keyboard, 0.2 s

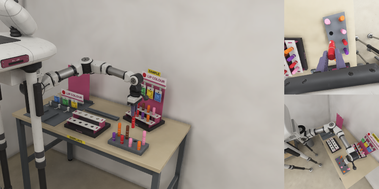R 10 732 1440, 0 100 1, -44 1 -90, 20. Base. Camera 948, 3 39 92, 100 -8 0

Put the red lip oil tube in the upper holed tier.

> a42 r19 w21 x20
